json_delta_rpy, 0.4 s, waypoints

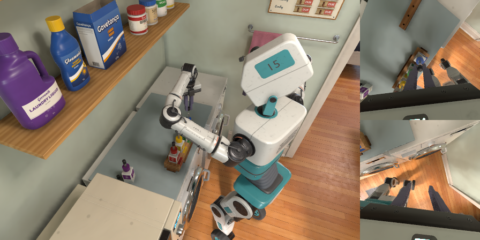R 329 -281 239, 0 0 -100, 0 -100 0, 60. L 469 102 238, 0 -1 -100, -34 -94 0, 17. Base. Camera -233 782 1121, 53 -46 -71, -67 -74 -1

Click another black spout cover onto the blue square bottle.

{"right": {"position": {"x": -0.1, "y": -0.3, "z": -0.1}, "rotation": {"roll": -0.1, "pitch": -0.8, "yaw": -0.4}}, "left": {"position": {"x": -0.3, "y": -0.2, "z": -14.2}, "rotation": {"roll": 0.2, "pitch": -0.1, "yaw": 1.0}, "grip": 0.00}}
